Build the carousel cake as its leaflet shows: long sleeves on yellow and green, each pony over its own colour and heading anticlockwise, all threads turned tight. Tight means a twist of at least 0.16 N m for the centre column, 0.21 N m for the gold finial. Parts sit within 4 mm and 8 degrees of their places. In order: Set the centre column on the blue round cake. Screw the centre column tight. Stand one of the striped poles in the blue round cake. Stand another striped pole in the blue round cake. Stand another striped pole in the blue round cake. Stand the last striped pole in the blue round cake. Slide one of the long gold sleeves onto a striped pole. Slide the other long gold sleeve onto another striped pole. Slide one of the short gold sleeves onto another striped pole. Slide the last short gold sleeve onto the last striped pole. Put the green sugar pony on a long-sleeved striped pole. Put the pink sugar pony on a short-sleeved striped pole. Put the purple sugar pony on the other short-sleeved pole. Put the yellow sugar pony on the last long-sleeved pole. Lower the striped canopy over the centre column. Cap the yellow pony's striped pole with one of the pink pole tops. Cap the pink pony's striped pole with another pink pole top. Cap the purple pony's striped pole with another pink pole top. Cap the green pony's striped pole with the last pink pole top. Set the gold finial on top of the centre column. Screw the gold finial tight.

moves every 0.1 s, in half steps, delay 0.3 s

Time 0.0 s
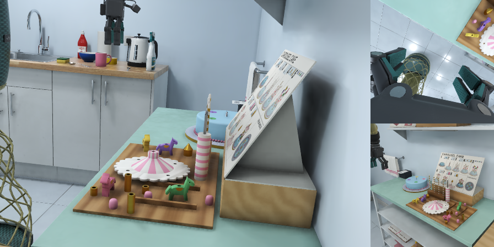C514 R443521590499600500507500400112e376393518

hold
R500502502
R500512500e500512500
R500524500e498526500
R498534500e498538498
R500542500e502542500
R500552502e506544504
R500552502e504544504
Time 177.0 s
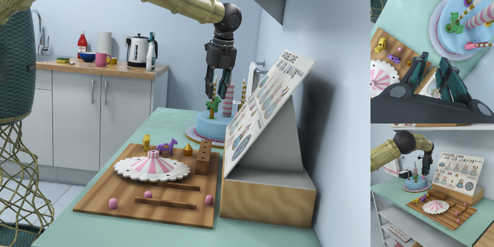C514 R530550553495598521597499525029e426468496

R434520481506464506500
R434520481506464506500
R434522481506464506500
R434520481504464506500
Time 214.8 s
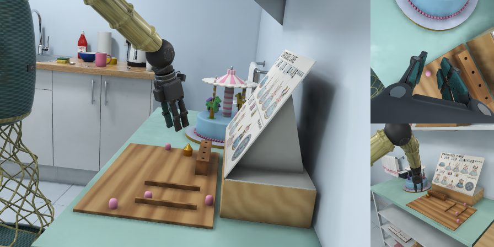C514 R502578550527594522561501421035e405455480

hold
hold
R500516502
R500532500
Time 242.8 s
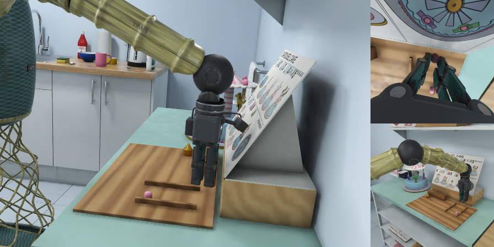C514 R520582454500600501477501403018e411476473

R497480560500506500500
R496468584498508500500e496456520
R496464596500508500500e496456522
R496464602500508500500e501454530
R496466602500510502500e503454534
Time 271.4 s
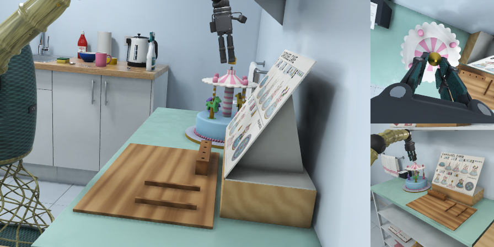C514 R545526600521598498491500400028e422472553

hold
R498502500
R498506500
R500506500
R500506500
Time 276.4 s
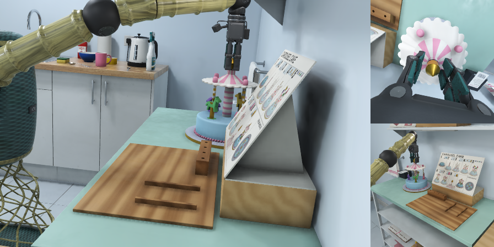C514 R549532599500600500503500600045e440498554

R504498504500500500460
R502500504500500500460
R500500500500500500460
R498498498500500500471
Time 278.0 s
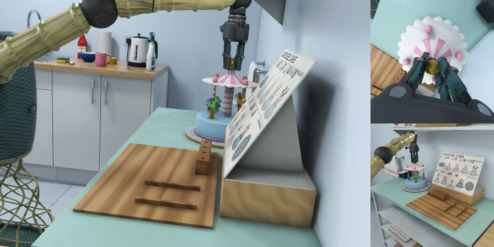C514 R550532599499600500600501504025e437492561

R500498502500602500500
R502498504500604500500
R502498504500606500500
R502498502500608500500e498498514
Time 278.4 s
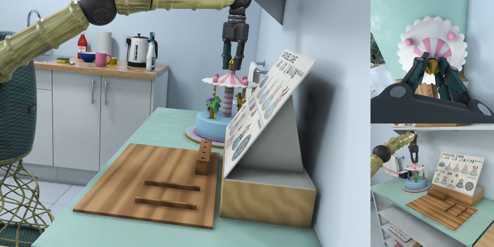C514 R549532599499600500574501433025e435489564

R502498502500608500500
R502498502500608500500
R502498502500608500500
R502496502500586500519
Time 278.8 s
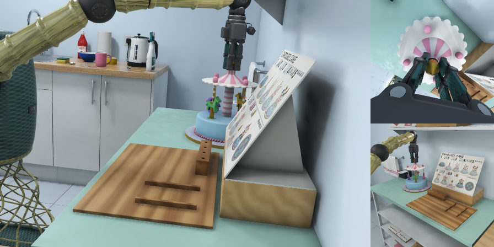C514 R549532599499600500502500400025e434488567

R502496502500544500500
hold
hold
hold
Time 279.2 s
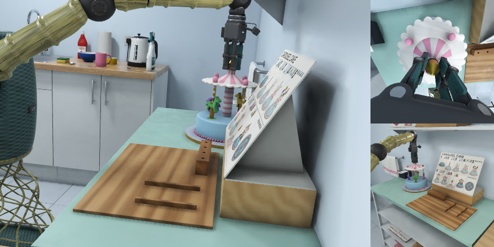C514 R550532600499600500446500416034e434487570

hold
R498500500500456500500
R498500500500410500500
R500500500500394500500e504508478
R500500500500394500500
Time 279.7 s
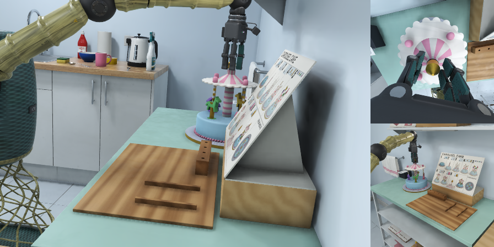C514 R550532600499600500448500415045e434488570

R500500498500396500500
R498500500500396500500
R500498500500396500500
R500500500500396500500
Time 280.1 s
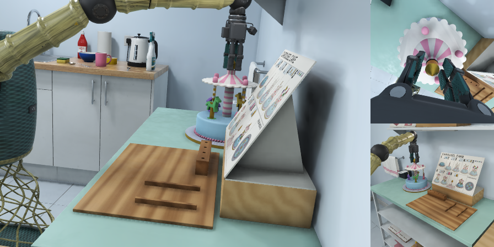C514 R550532600499600500533500406045e435489566

R500500500500396500500e508510482
R498500502500396500500
R500498500500396500500
R500498500500396500500
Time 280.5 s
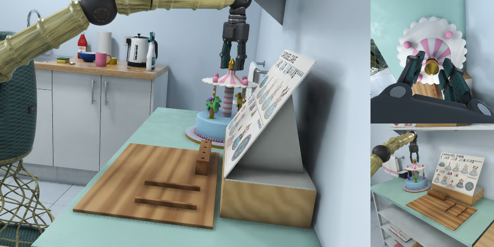C514 R550532600499600500586501449045e436490564

R500500500500396500500
R500500500500396500500
R500500502500396500500e508514488
R500498502500396500500
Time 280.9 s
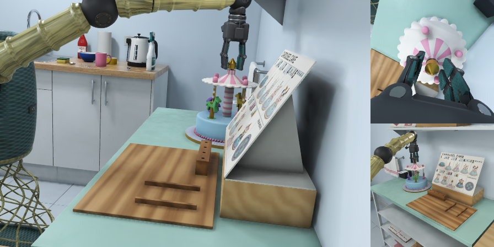C514 R550532600499600500597501526045e437492561

R500500500500396500500
R498500500500396500500
R498500500500406500500
R500500500500444500500
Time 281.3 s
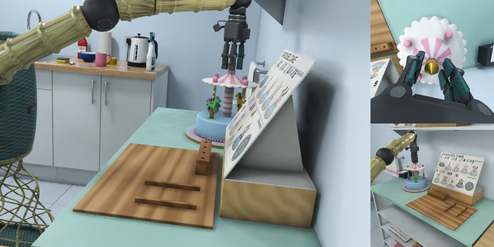C514 R550532600499600500549500587045e439494559

R500500500500482500500
hold
R500498500500500500460
R500498500500500500460
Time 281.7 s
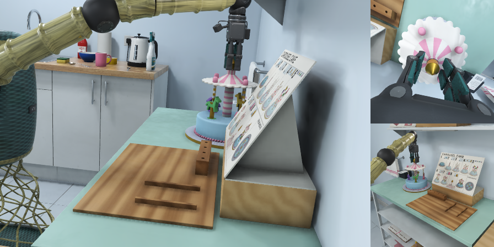C514 R550532600500600500497500600045e439495557

R500500502500500500460
R498500502500500500472
hold
hold
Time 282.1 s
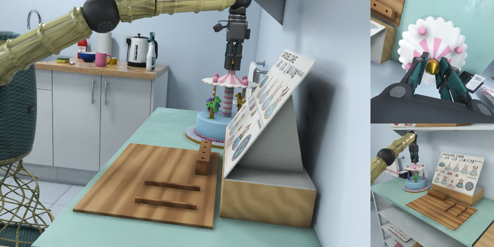C514 R550532600500600500496500600026e439496557

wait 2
R500500500500544500500e494488514
R500500500500588500500e487476526
R498500502498604500500
R498500502500604500500
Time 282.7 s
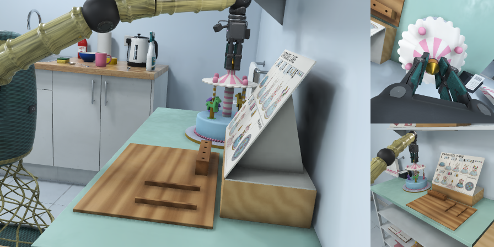C514 R550532600500600500497500600026e439495557

R498500502500604500500
R498498502500604500500
R498498502500606500500
R498498502500606500500
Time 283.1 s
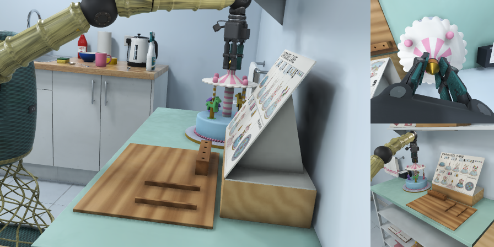C514 R550532599500600501564500577026e437491561

R500498502500604500500
R500498502500604500500
R500498502500604500500
R500498502500604500500
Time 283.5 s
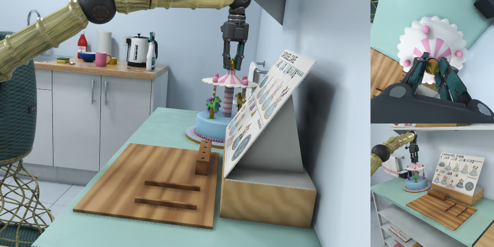C514 R550532599500600500600500508026e435489565

R500498502500604500500
R500498502500604500500
R500498502500604500500e494498510
R500498502502604500500
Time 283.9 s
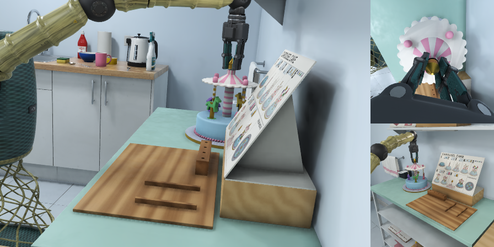C514 R549532599500600500576500434026e434487569

R500498502502604500500
R500498502500606500500
R500498500500596500518
R500498500500556500500
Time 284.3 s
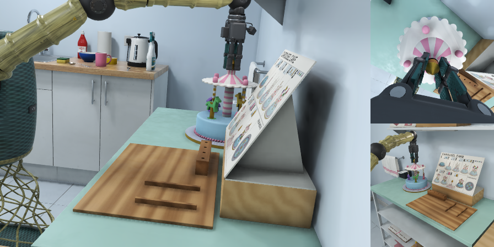C514 R549532599499600500496500400026e433486573

hold
hold
hold
hold
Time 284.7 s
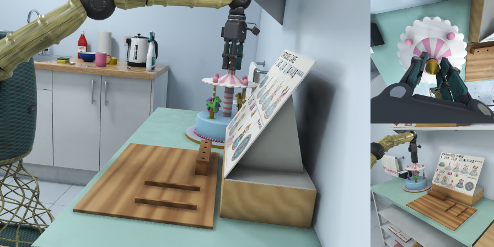C514 R549532600499600500445499417044e432486575

R500498500500456498500
R500500500500412500500
R498500498500396500500
R500500500500394500500
R500498500500394500500
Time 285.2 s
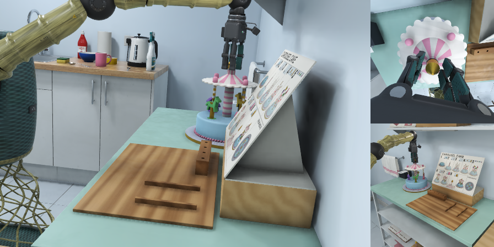C514 R550532600500600500456500410044e432486575

R500500500500396500500
R500500500500396500500
R500500500500396500500
R500500500500396500500e510512478
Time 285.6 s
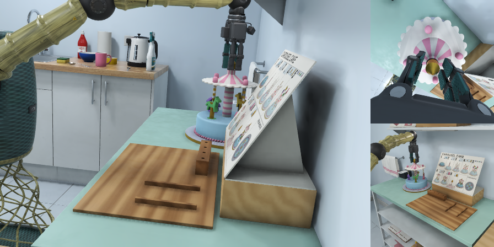C514 R550532600500600500542500409044e433487570

R500500500500396500500
R500498500500396500500
R498498502500396500500
R498498502500396500500
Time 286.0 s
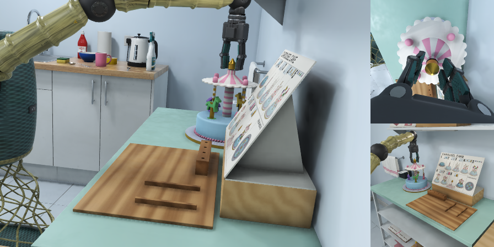C514 R550532600500600500591500458044e434488567

R500498500500396500500
R500498500500396500500
R500498500500396500500
R500498500500396500500
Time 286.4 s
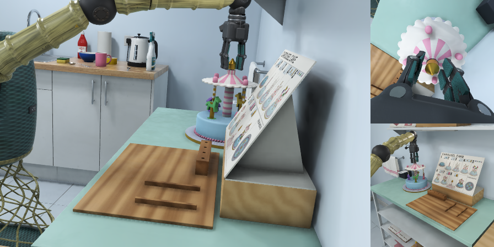C514 R550532600500600500590500544044e436490563

R500498500500396500500
R500498500500406500500e508510484
R500498500500444500500
hold
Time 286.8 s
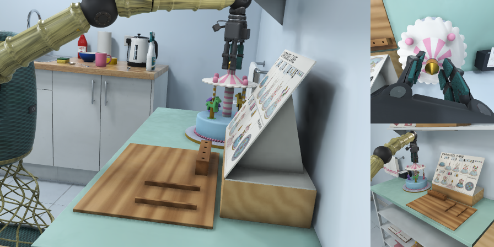C514 R550532600499600500540500591044e437492562

hold
R498498500500500500460
R498498500500500500460
R498498500500502500460
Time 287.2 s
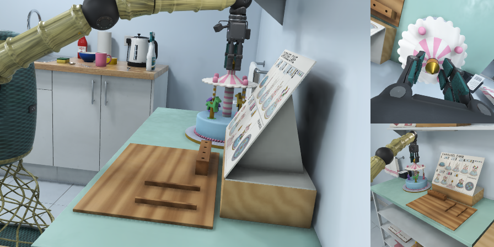C514 R550532600499600500497500600044e438493560

hold
hold
hold
R498498500500544498500
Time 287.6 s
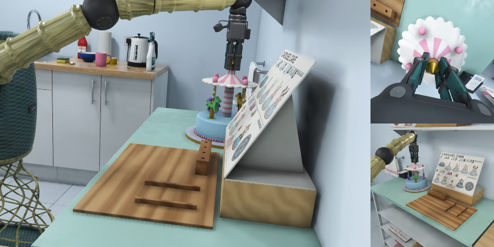C514 R550532600499600500497500600026e438494560

R498498500500588498500
R498498502500604500500e489484526
R498498502500606500500
R498498502500608498500
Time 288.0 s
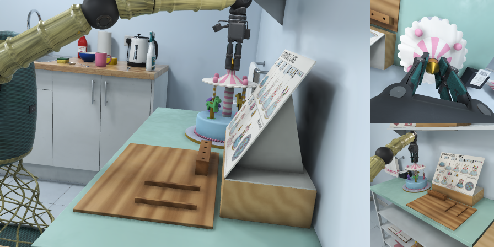C514 R550532599499600500528500596026e437492561

R498498502500608498500
R498498502500606498500
R498498502500606500500
R498498502500606500500
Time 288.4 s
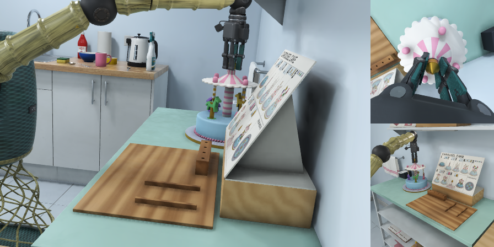C514 R550532599499600500588501547026e435489565

R500496502498606498500
R500496504498606500500
R500496504500606500500
R500496502500604498500
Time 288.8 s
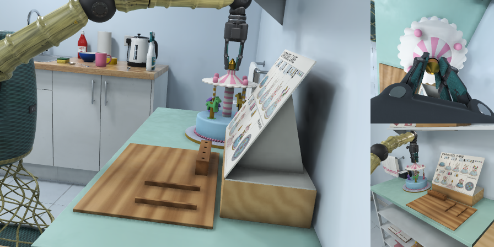C514 R550532599499600501598501479026e434488568

R500496502500598498500e500496508
R500496502500596500500
R500496502500598500500
R500496502500602500500
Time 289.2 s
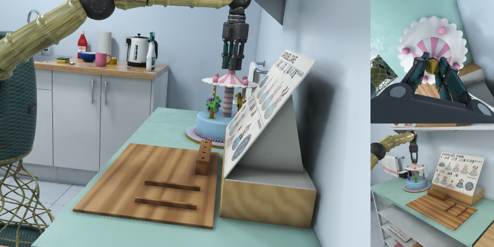C514 R549532599499600500547501412026e433486572

R500496502500604500500
R500496502500602500518
R500496500500570500500
R500496500500528500500
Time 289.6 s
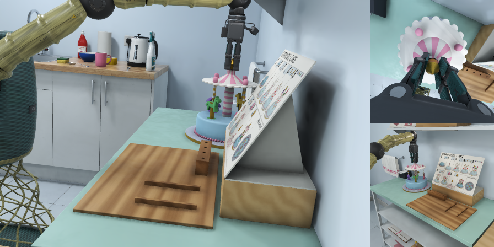C514 R549532599499600501483500401026e432486574

hold
hold
hold
hold
